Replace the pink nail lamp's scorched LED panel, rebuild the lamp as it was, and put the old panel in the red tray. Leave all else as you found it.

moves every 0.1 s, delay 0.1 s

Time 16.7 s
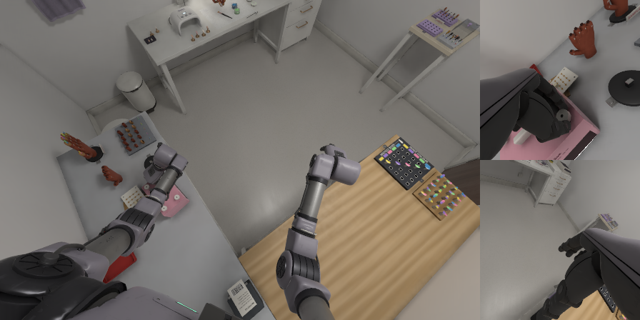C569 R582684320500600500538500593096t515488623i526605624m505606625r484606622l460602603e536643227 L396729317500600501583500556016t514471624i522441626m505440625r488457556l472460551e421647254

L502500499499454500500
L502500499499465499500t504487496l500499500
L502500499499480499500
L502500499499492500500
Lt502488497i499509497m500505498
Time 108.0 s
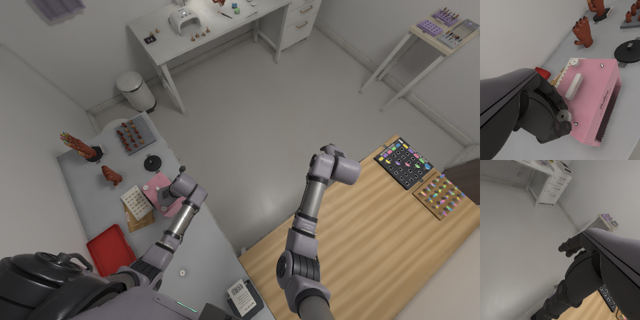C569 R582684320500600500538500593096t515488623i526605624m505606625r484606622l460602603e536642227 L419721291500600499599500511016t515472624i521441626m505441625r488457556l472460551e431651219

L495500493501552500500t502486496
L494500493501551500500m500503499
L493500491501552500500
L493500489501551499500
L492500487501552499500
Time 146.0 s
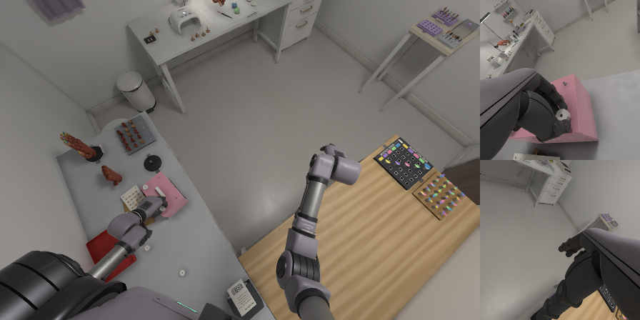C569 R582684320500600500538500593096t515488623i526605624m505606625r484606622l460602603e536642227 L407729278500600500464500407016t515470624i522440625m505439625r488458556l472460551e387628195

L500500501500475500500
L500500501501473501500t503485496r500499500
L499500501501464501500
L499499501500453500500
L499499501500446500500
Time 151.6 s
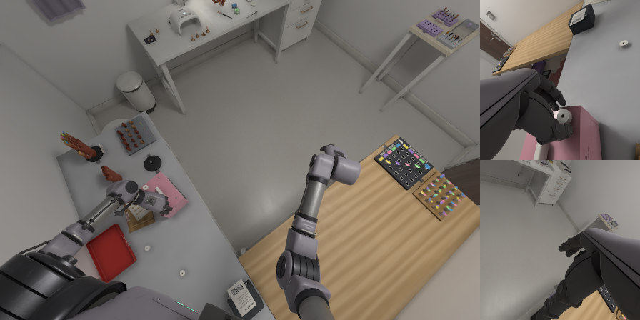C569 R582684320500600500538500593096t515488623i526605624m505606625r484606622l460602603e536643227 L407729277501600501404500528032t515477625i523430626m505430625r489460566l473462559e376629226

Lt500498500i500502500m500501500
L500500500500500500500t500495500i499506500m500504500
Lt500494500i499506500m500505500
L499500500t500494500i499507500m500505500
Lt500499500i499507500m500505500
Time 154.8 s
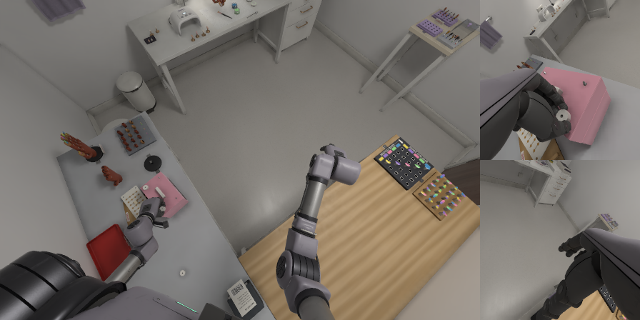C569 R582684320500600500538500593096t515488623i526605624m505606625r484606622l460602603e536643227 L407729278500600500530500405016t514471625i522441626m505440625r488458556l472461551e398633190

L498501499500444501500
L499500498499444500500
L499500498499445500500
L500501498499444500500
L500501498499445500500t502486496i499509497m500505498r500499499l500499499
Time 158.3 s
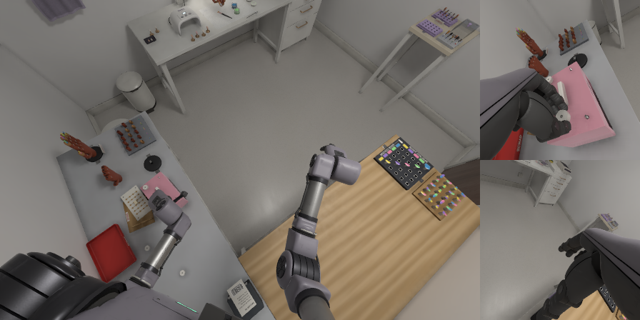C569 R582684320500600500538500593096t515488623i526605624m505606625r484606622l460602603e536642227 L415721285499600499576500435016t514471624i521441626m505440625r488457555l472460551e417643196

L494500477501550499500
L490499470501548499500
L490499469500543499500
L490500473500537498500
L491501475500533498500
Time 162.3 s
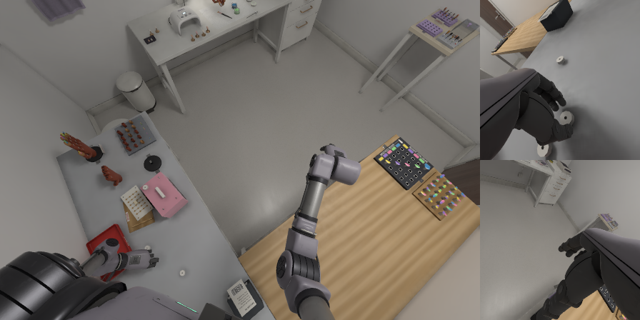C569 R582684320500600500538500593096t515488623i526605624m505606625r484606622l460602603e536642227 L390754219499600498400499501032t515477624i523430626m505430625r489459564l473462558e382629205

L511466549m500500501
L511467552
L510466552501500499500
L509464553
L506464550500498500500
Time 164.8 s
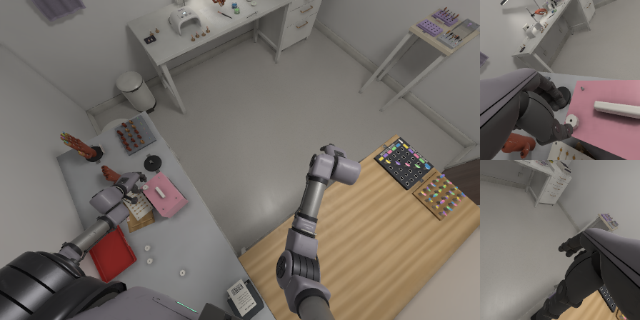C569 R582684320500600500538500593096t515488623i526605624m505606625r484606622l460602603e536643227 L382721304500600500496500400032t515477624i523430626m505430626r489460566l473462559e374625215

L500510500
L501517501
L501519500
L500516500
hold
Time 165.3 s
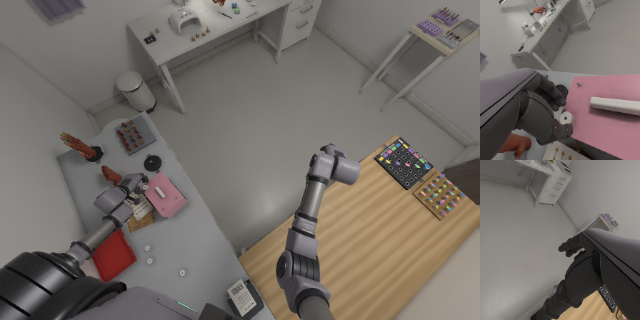C569 R582684320500600500538500593096t515488623i526605624m505606625r484606622l460602603e536643227 L382727304500600500496500400032t515477624i523430626m505430626r489460566l473462559e379629216

L500502500
hold
hold
Lt500497500i500504500m500504500
Lt500495500i499507500m500506500
Lm500506500
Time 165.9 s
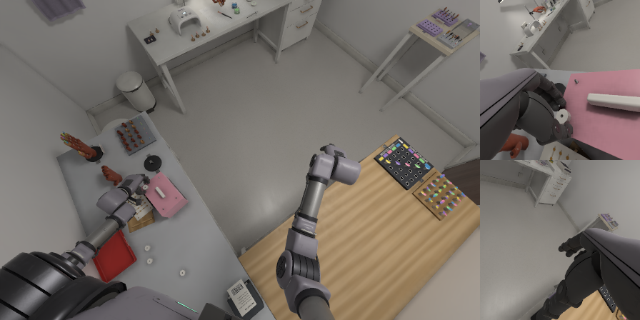C569 R582684320500600500538500593096t515488623i526605624m505606625r484606622l460602603e536642227 L382730304500600500496500400031t515476624i522431626m505431626r489460566l473462559e380631216

Lt500496500i499507499m500506499
Lt500501500i499507500m500506500
Lt500501500m500506500
Li500500499m500502500
Lt500492499i500502499m500501499
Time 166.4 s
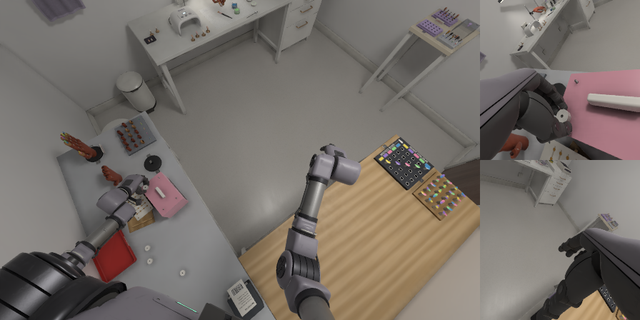C569 R582684320500600500538500593096t515488623i526605624m505606625r484606622l460602603e536642227 L382729304500600500496500400019t515474625i522440626m505440626r489460566l473462559e380631216

Lt501486497i500504498m500502498r500500497l500500498
Li500506499m500504498
L499500500500496500500i499507498m500506498r500500497l500500497
L499500500500485500500r500500497
L499500500500475500500l500500498
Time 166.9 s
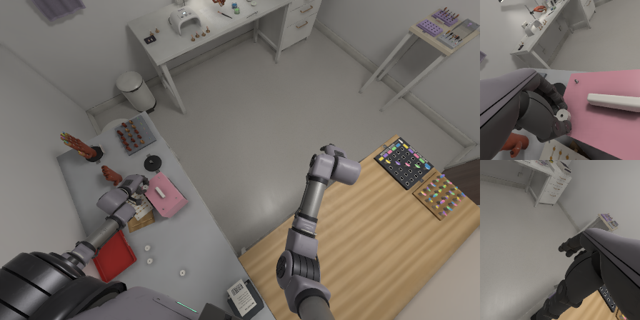C569 R582684320500600500538500593096t515488623i526605624m505606625r484606622l460602603e536642227 L382730304500600500498500400017t515471624i522440626m505440625r489460563l473462557e381631216

L499500500500463500500t501487497i499508498m500506497r500500497l500500498
L499500500500453500500m500507497r500499497l500500498
L499500500500449500500t501485496i499508497l500499498
L498500499500447500500m500507497r500499498l500499498
L499500499500448501500t502485496r500499498l500499498
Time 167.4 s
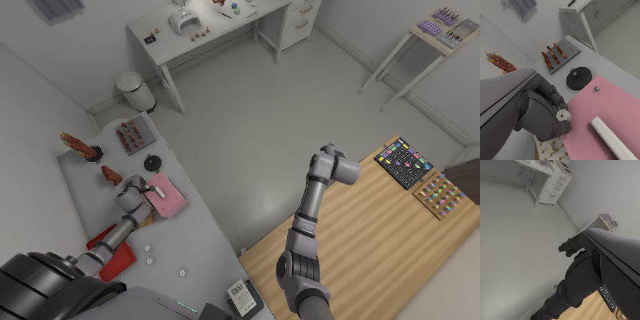C569 R582684320500600500538500593096t515488623i526605624m505606625r484606622l460602603e536643227 L382729304500600500564500423016t515471624i521441626m505440625r488459558l473462554e390638215

L499500499499447501500l500499498
L499500499499447500500
L499500498499448500500
L500500498499448500500
L500500499499447500500
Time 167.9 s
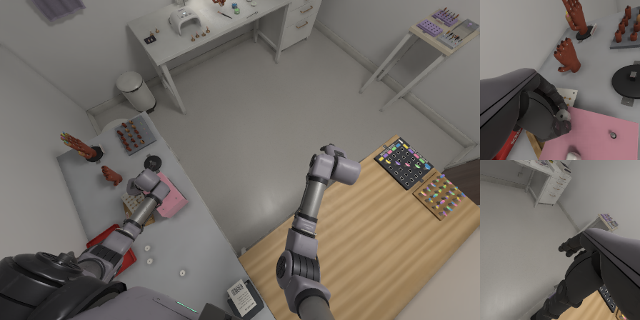C569 R582684320500600500538500593096t515488623i526605624m505606625r484606622l460602603e536643227 L381729304500600501600500509016t515471624i522441625m505440625r488458556l472461551e404646231

L500500499499448500500
L500500499499448500500
L501500499499454499500
L501500499499464499500
L501500499500478500500
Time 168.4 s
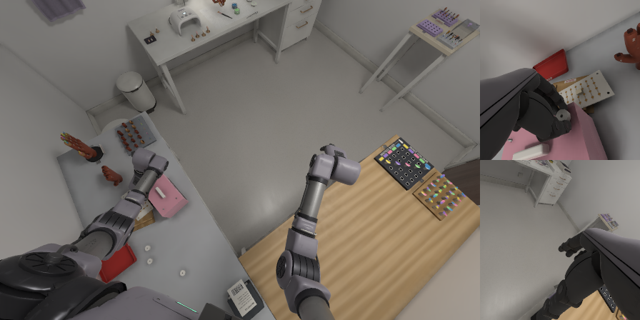C569 R582684320500600500538500593096t515488623i526605624m505606625r484606622l460602603e536643227 L381729303500600500552500586016t515471624i522441625m505440625r488458556l472461551e407644254

L501500500500492500500
hold
hold
Lt502488497i499506498m500506497r500499499l500499500
Lt501495499i500502499m500502499r500499500
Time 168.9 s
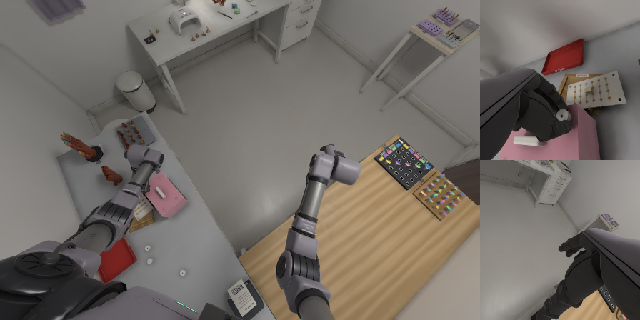C569 R582684320500600500538500593096t515488623i526605624m505606625r484606622l460602603e536643227 L381729303499600500534500594016t515471624i522441625m505440625r488458556l472461551e407642258

Lt500501500i500499500m500499500r500501500l500501500
Lr500501501l500501500
Lt500501500m500499500
L500500500500502500500t500501500i500499500
L500500500500514500500t500503500i500498500m500497500
L500501500500528500500t500506500i501492500m500493500r500501502l500500502
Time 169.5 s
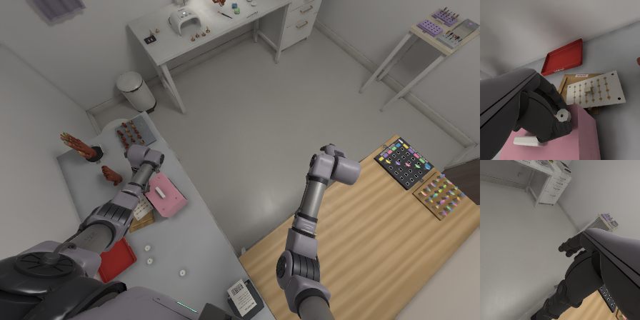C569 R582684320500600500538500593096t515488623i526605624m505606625r484606622l460602603e536642227 L381729303500600500537500593020t515473625i522438626m505438626r488458557l472461551e407642258

L500501499500541500500t500505500i501490500m500492500r500501505l500501505
L499500500500548500500t500502500i501493500r500501505
L500500500500552500500t500499500i500498500r500501506l500501505
L500500500501552500500r500501505l500501504
L500500500501553501500
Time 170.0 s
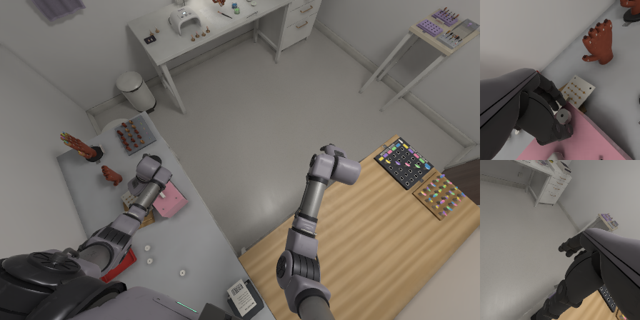C569 R582684320500600500538500593096t515488623i526605624m505606625r484606622l460602603e536642227 L381729303500600499593500536033t515477625i523429626m505430626r489460563l473462557e407646241

L500500500501552501500
L501500501501553500500
L500500501501552499500
L499499500501552500500
L500499500501553500500
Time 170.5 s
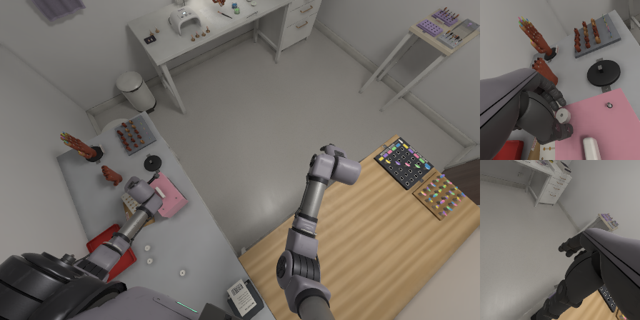C569 R582684320500600500538500593096t515488623i526605624m505606625r484606622l460602603e536642227 L381730304499600499582500443032t515477625i523430626m505429626r489460566l473463559e397642220

L501500500500552499500
L500500500500551499500
L499499500501544499500
L499499500501535499500
L500499501501520499500
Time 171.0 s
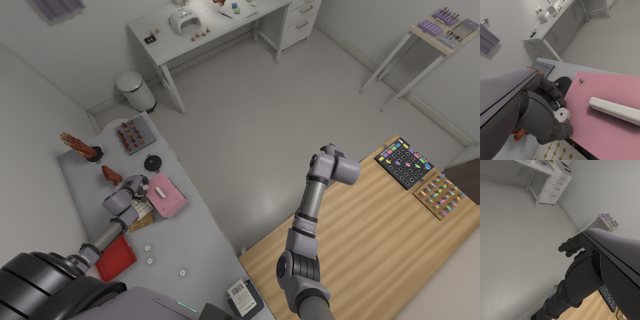C569 R582684320500600500538500593096t515488623i526605624m505606625r484606622l460602603e536642227 L382730303499600500508500400032t515477625i523430626m505429626r489460566l473463559e383632215

L500499501501508500500
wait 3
Lt500498500i500502500m500502500
Lt500494500i499505500m500505500
Li499506500m500506500
Lt500494500i499506500m500506500
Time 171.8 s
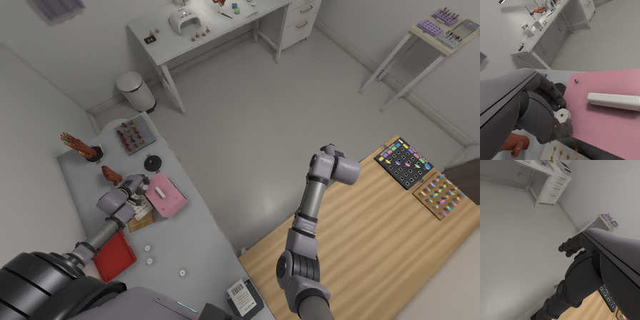C569 R582684320500600500538500593096t515488623i526605624m505606625r484606622l460602603e536643227 L382729303499600501496501400028t515475625i522432626m505431626r489460566l473463559e380631216

Lt500495500i499506500m500506500
Lt500500499i499506500m500506500
Li500502499m500506499
Lt500493498i500503498m500502498
Lt501486497i500505498m500503498r500499498l500499498
Lt501485497m500503498r500500497l500500497
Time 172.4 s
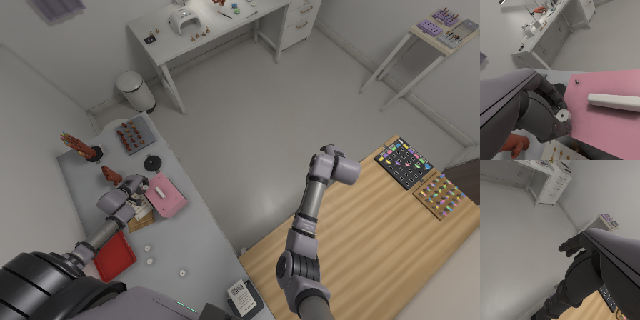C569 R582684320500600500538500593096t515488623i526605624m505606625r484606622l460602603e536643227 L382729304499600501496501400018t515472624i522438625m505439626r489460566l473463559e380631216

Lt501488497m500505498
L500500501499491500500i499507498r500500497l500500498
L499500502499479499500r500500497l500500498
L499500502500467500500l500500498
L499500501500456500500t502487497m500506498r500500497l500500498
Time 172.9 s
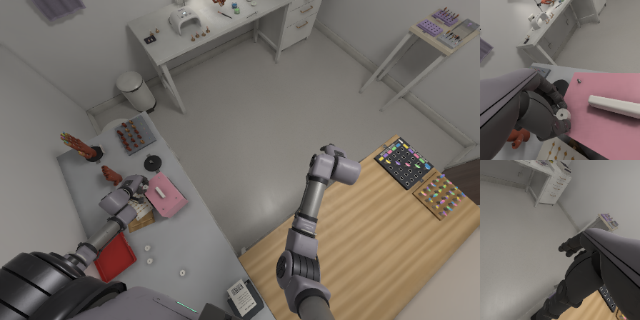C569 R582684320500600500538500593096t515488623i526605624m505606625r484606622l460602603e536642227 L382729303500600500510500401016t515470624i522438625m505439625r489460561l473462556e382632215

L499500501500449500500t502485496i499507498l500499498
L499500501500448500500t502484496i499508498r500499497l500499498
L499500500500447501500t502484495l500499498
L499500500500447501500m500505497r500499498
L499501500500447500500r500499499l500499499
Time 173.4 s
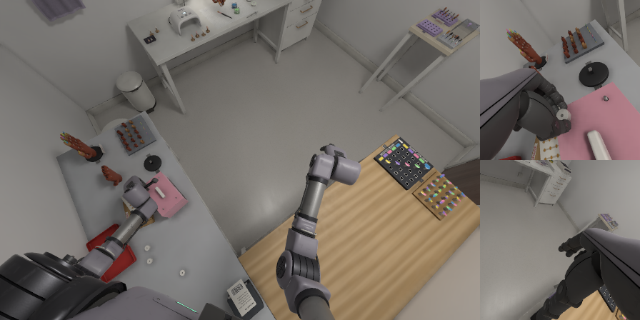C569 R582684320500600500538500593096t515488623i526605624m505606625r484606622l460602603e536643227 L381729304500600500584500446016t515470625i522439626m505439625r488459557l473461553e395641218

L498501500499448500500
L499500500499448500500
L499500499499449500500m500505498r500498499l500499499
L499501499499448500500
L499501499499446499500
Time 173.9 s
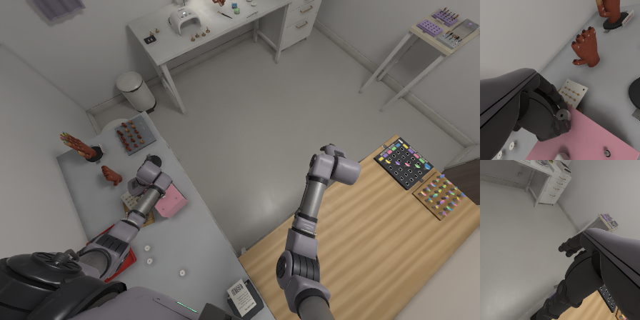C569 R582684320500600500538500593096t515488623i526605624m505606625r484606622l460602603e536643227 L381729303500600501592500538016t514470624i522439626m505439625r488458556l472460551e406647238

L499500499499450499500
L500500499499458499500
L500500499499472499500
L500500499499486499500
hold
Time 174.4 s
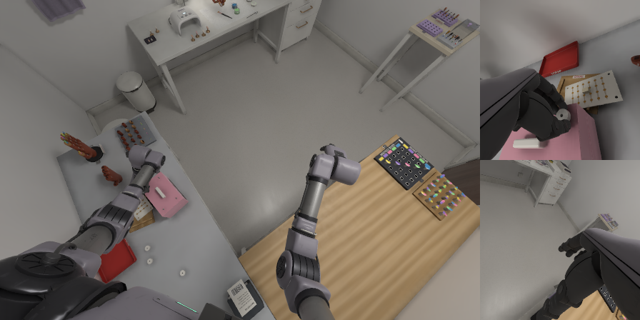C569 R582684320500600500538500593096t515488623i526605624m505606625r484606622l460602603e536643227 L381729303499600500537500593016t514470624i522439626m505439625r488457555l472460551e407642257

hold
Lt503488497i500506498m500504499
Lt501496499i500502499m500501499
Lt500501500i500499500m500499500
hold
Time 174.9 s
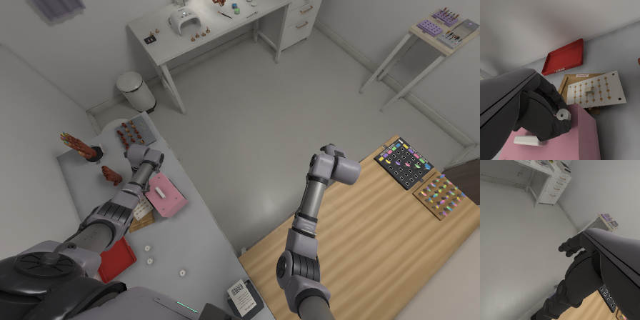C569 R582684320500600500538500593096t515488623i526605624m505606625r484606622l460602603e536643227 L381729303500600500534500594018t515471625i522438626m505438625r488457555l472460551e407642258

Li500499500m500499500
L500501500500502500500t500500499i500499500m500499500
L500501500500514500500t500502500i500497500m500497500
L500500500500528500500t500506500i501492500m500493500r500501503l500501502
L500500499500540500500m500492500r500501505l500501504
L500500500501549500500t500503500m500495500r500501505l500501505
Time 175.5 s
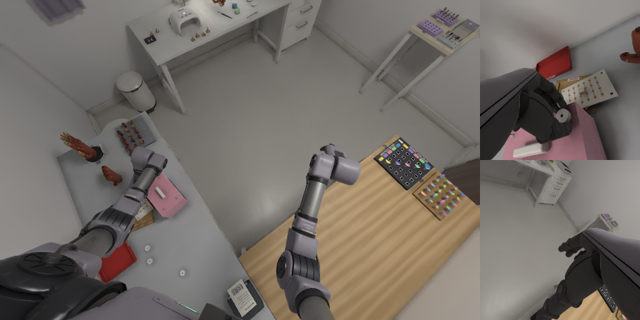C569 R582684320500600500538500593096t515488623i526605624m505606625r484606622l460602603e536642227 L381729303500600499559500581028t515475624i522433626m505433625r488457557l472460552e408644254

L500501500501552500500r500501505l500501505
L500500500501552500500r500501505l500501504
L500500501501553500500r500502504l500501503
L500500500501552500500r500501503l500501502
L501500500501553500500r500501502
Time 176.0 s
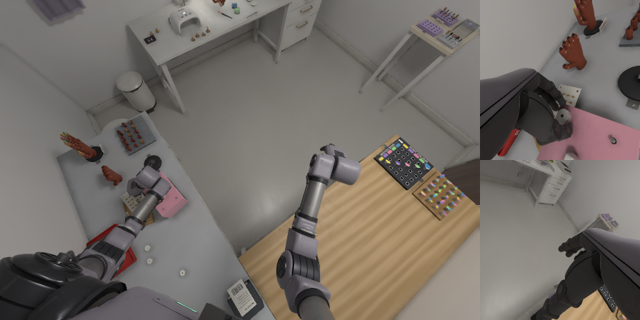C569 R582684320500600500538500593096t515488623i526605624m505606625r484606622l460602603e536642227 L381729303500600499600500499033t515477624i523429626m505430625r489459565l473462558e404646231

L501500501501553500500
L500500501501554500500
L500499500501553500500
L500499500501553499500
L501500500500552499500
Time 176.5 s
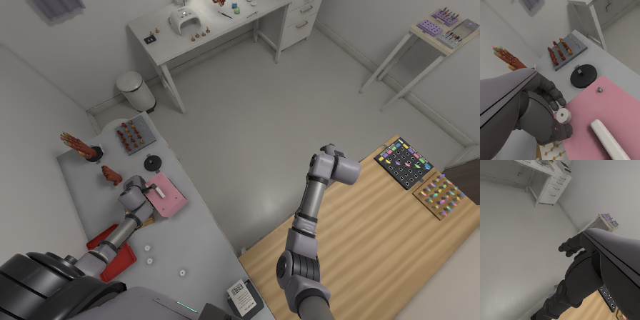C569 R582684320500600500538500593096t515488623i526605624m505606625r484606622l460602603e536642227 L382729303499600499555500417033t515477624i523429626m505430625r489460566l473462559e391638215

L500499500501543499500
L500499501501533499500i500501500
L500499501501521499500
L500499501501509499500
L499500500500503500500
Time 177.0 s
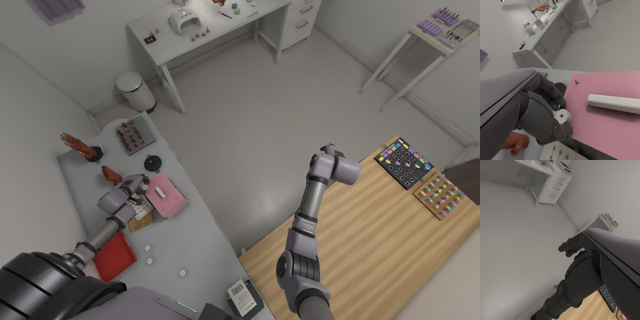C569 R582684320500600500538500593096t515488623i526605624m505606625r484606622l460602603e536642227 L382729304500600501496501400032t515477624i523430626m505430625r489460566l473462559e381631216

hold
hold
Li500502500
Lt500496500i500505500m500503500
Lt500495500i499506500m500505500
Lt500495500i499506500
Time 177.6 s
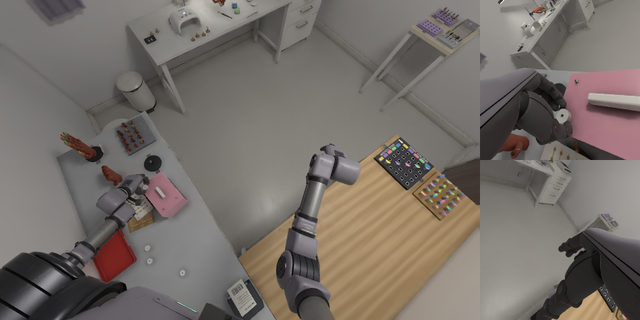C569 R582684320500600500538500593096t515488623i526605624m505606625r484606622l460602603e536642227 L382729304500600501495501400028t515475624i522433626m505431625r489460566l473462559e380631216

Lt500495500i499507499m500505500
Lt500501500i499507499m500505500
Lt500501500i500502500m500505500
Lm500505500
Lm500505500
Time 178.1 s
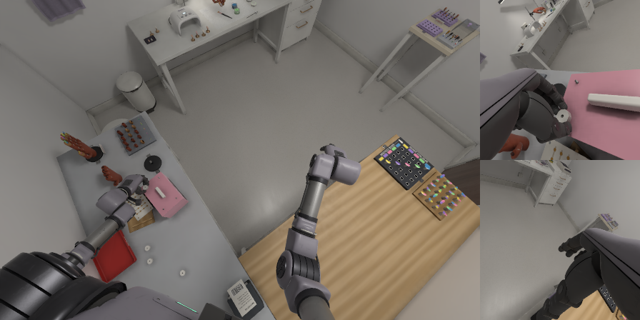C569 R582684320500600500538500593096t515488623i526605624m505606625r484606622l460602603e536642227 L382729304500600501495501400020t514474625i522439626m505439625r489460566l473462559e380631216

Lm500505500
Lt501494499i500504499m500502499r500500499
Lt501488497i499507498m500503497r500500497l500500498
Lt502483495i499509497m500505496
L500500499499492500500t502485496m500506497r500500497l500500497
L500500500499480500500t502488497r500500497
L500501501500469500500t501490498i499508498m500505498l500500498
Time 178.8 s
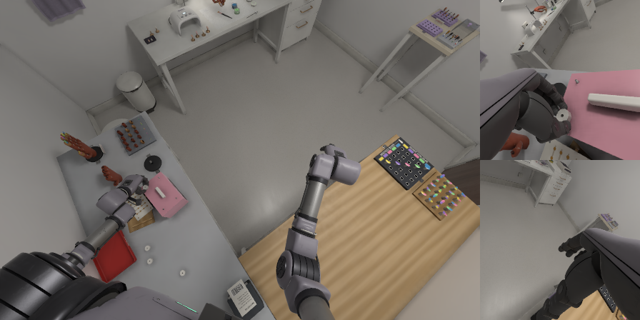C569 R582684320500600500538500593096t515488623i526605624m505606625r484606622l460602603e536643227 L382729304500600500499500400016t514471624i522440626m505440625r489460563l473462557e381631216

L499500501500459500500t502488497i499508497m500506498r500500497l500500498
L499500500500451500500t502486497r500500497l500500498
L500500500500448500500t502485496i499509497m500506498l500499498
L500500500500448501500r500499497l500499498
L500500500500447501500l500499498
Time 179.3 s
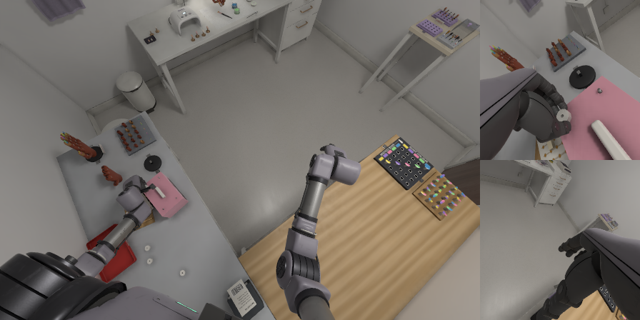C569 R582684320500600500538500593096t515488623i526605624m505606625r484606622l460602603e536643227 L381729304501600500569500428016t514472624i522440625m505441625r489460559l473462554e391639216

L500500500500447500500l500499498
L500501500499448500500t503485496r500499499
L500501500499447500500
L500500500499448500500
L500500500499448500500
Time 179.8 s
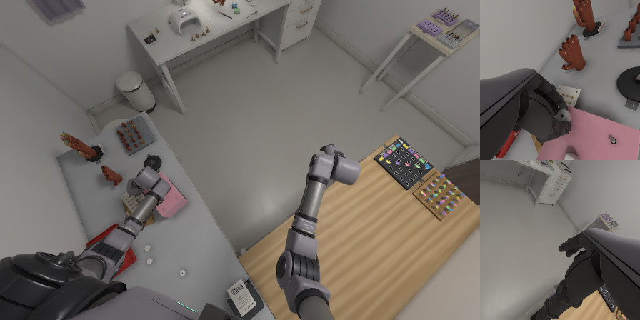C569 R582684320500600500538500593096t515488623i526605624m505606625r484606622l460602603e536642227 L381729303500600501598500517016t514472624i522441626m505441625r488458556l472461551e405646233

L500500500499447499500
L500500500499450499500
L501500500499457499500
L501500501499468500500
L500500501499484499500
